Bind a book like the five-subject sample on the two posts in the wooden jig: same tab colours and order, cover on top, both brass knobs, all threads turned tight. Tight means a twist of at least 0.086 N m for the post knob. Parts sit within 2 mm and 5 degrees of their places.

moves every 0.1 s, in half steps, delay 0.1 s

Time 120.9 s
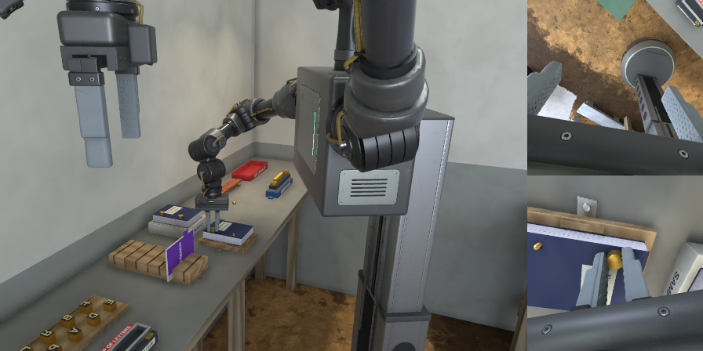C518 R455654563500600500401500517017e481561613 L460526355500600500491500600110e523459353

R501500502500620500500
R501500502500622500500
R501500502500622500500
R500500500500622500500
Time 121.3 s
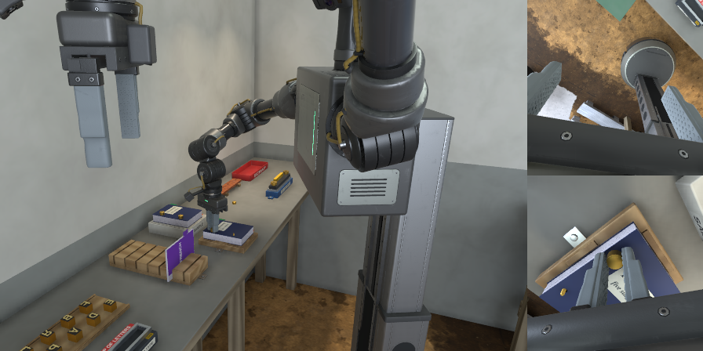C518 R455654563500600500444500583017e481562613 L460526355500600500491500600110e523459353

R500500500500620500500
R500500500500620500500e500502500
R500500500500614500500
R500500500500576500500
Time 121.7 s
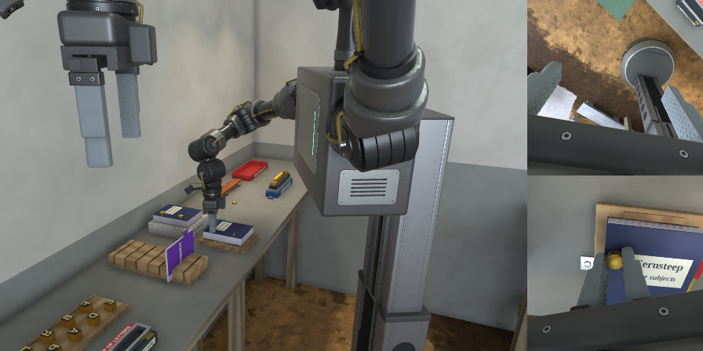C518 R455654563500600500521500598017e482563613 L460526355500600500491500600110e523459353

R500500500500534500500
hold
hold
R500500500500500500510
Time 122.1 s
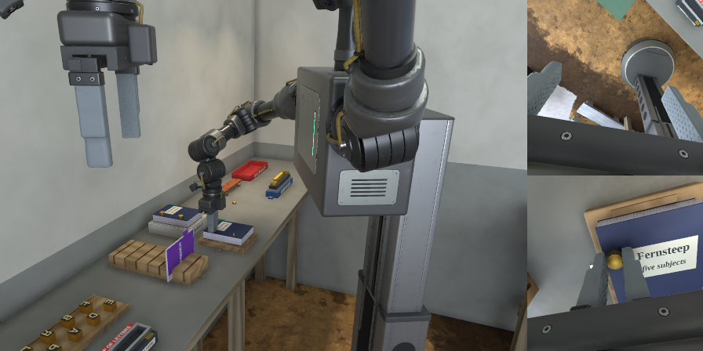C518 R455654563500600500535500594017e482563613 L460526355500600500491500600110e523459353

hold
hold
hold
R502500499500492500500
R502500499500454500500
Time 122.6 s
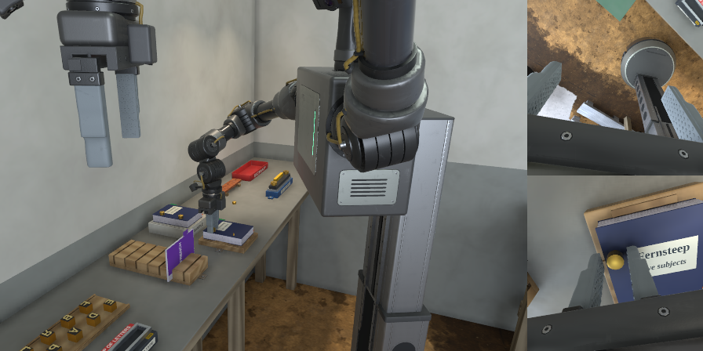C518 R455654563500600500535500594027e482563613 L460526355500600500491500600110e523459353

R500500500500412500500
R500500500500386500500
R500500500500380500500
R500500500500378500500e494488501
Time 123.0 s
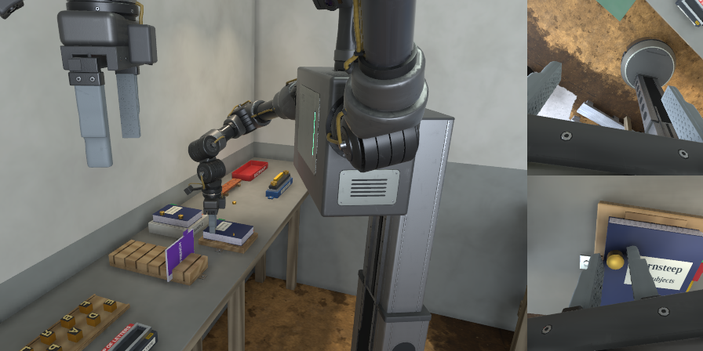C518 R455654563500600500479500598027e482563613 L460526355500600500491500600110e523459353

R500498500500378500500
R500498500500378500500
R500500500500380500500
R500500500500380500500
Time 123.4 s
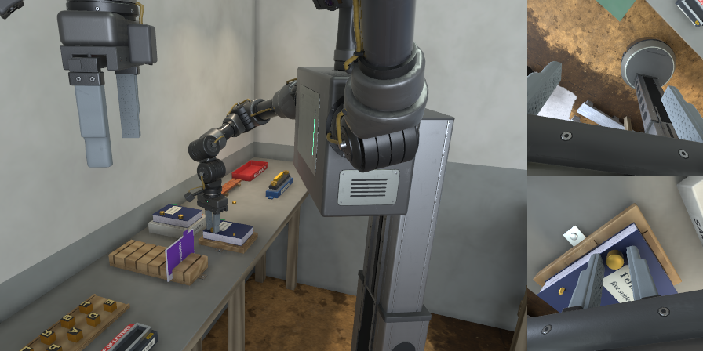C518 R455654563500600500414500551027e481561613 L460526355500600500491500600110e523459353

R500500500500380500500
R500500500500378500500
R500500500500378500500e493490499
R500500500500378500500
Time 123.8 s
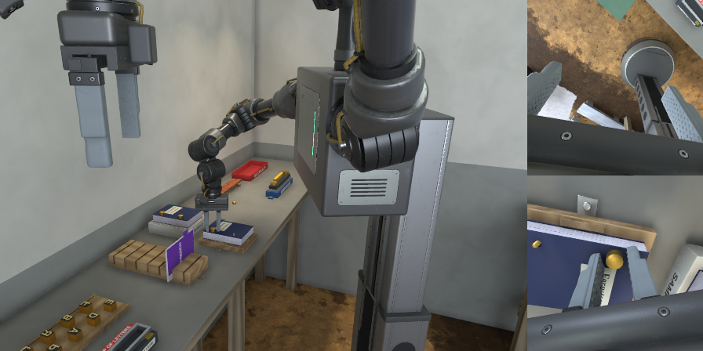C518 R455654563500600500404500472027e480560613 L460526355500600500491500600110e523459353

R500498500500380500500
R500500500500380500500
R500500500501380502500
R500500500500380500500
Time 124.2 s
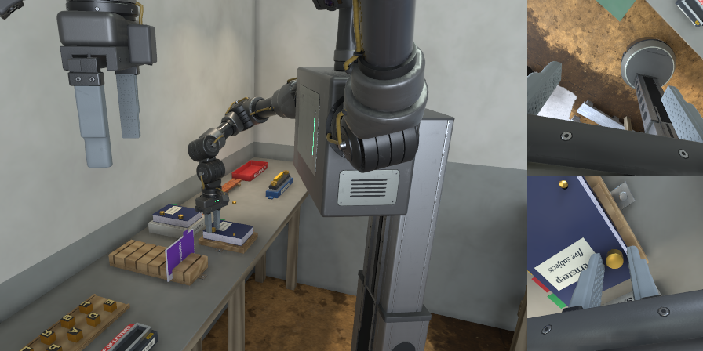C518 R455654563500600500445500416027e479559612 L460526355500600500491500600110e523459353

R503500501500378500500e496490500
R500500500500380500500
R500500500500380500500
R500498500500380500500
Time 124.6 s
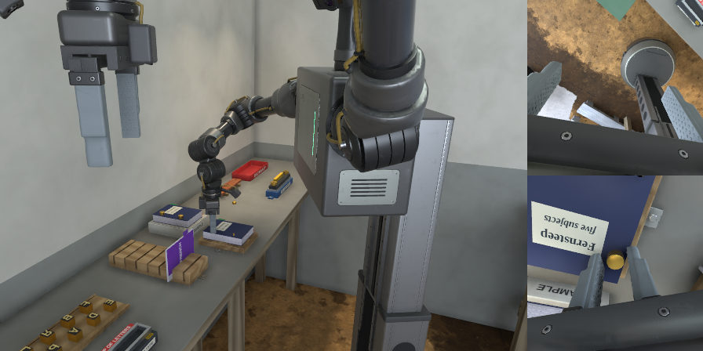C518 R455654563500600500533500405027e478558612 L460526355500600500491500600110e523459353

R503500501500378500500
R500500500500380500500
R500500500500380500500e495492498
R500498500500380500500
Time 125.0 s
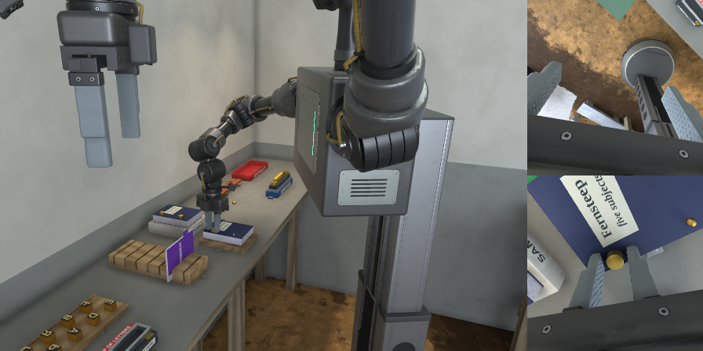C518 R455654563500600500591500459027e478557612 L460526355500600500491500600110e523459353

R500500500500380500500
R500500500500378500500
R500500500500386500500
R500500500500424500500
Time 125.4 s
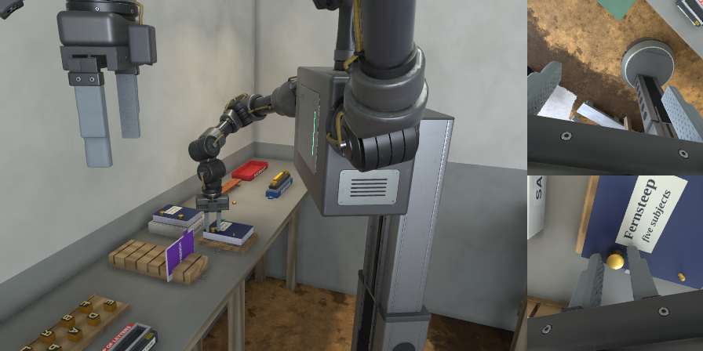C518 R455654563500600500596500528027e478556612 L460526355500600500491500600110e523459353

R500500500500466500500e495492498
hold
R500498500500500500481
hold
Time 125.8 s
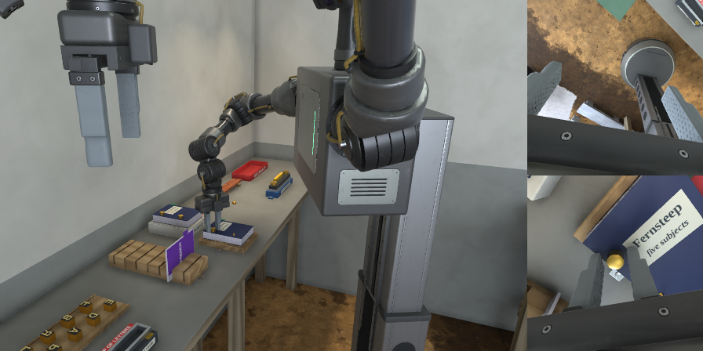C518 R455654563500600500581500559027e477555612 L460526355500600500491500600110e523459353

hold
hold
R500500500500508500500
R500500500500546500500
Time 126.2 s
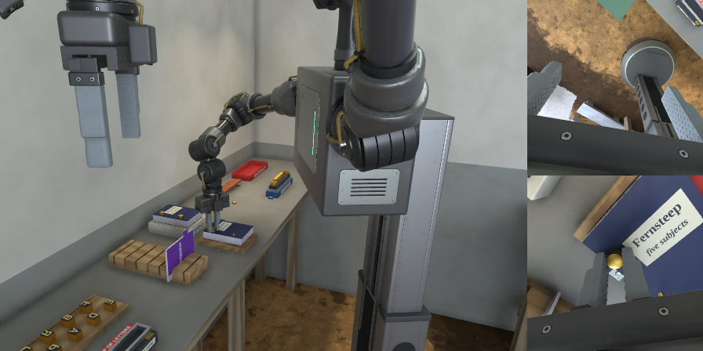C518 R455654563500600500581500559017e477555612 L460526355500600500491500600110e523459353

R500500500500588500500
R500500500500614500500
R500500500500618500500
R500500500500622500500
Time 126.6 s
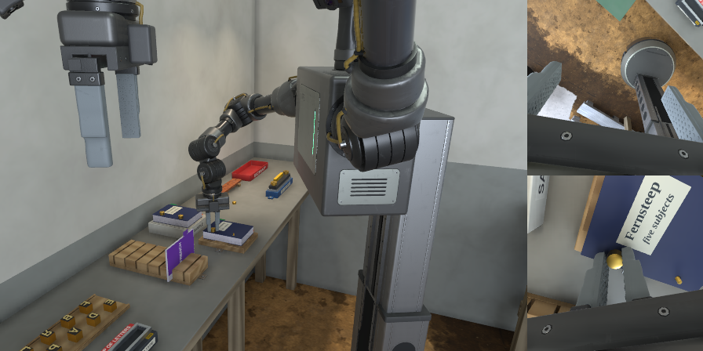C518 R455654563500600500600500505017e478556612 L460526355500600500491500600110e523459353

R500500500500622500500
R500500500500622500500e503504503
R500500500500622500500
R500500500500620500500
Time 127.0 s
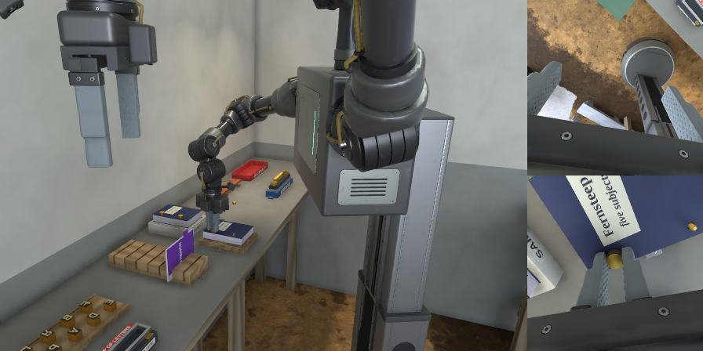C518 R455654563500600500572500431017e478557612 L460526355500600500491500600110e523459353

R500500500500620500500
R500500500500620500500e503502501
R500500500500622500500
R500500500500622500500
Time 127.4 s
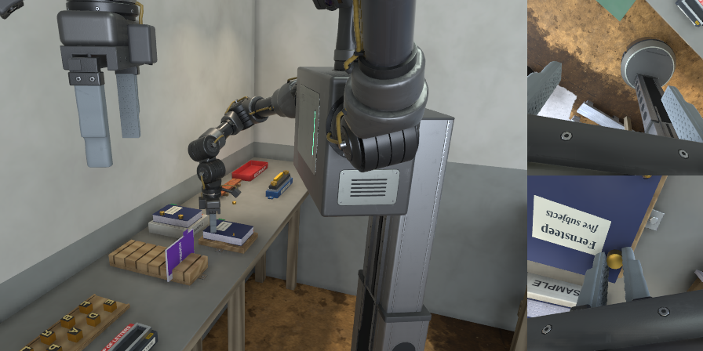C518 R455654563500600500499500400017e479558612 L460526355500600500491500600110e523459353

R500500500500622500500
R500500500500622500500
R500500500500622500500e503504501
R500500500500620500500
